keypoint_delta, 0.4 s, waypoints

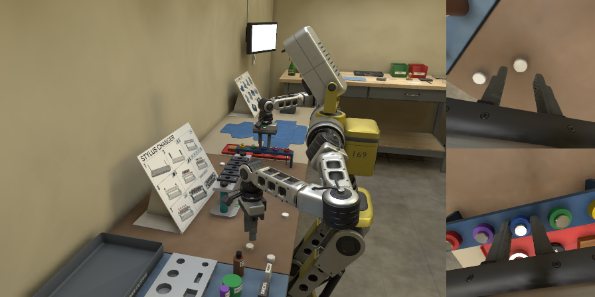R 202 619 1683, 0 100 0, -96 0 28, 29. L 85 646 983, 0 100 0, -25 0 97, 40. Base. Camera 707, 0 35 94, 100 0 0

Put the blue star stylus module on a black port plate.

R500460500473500508527500492 B500500500
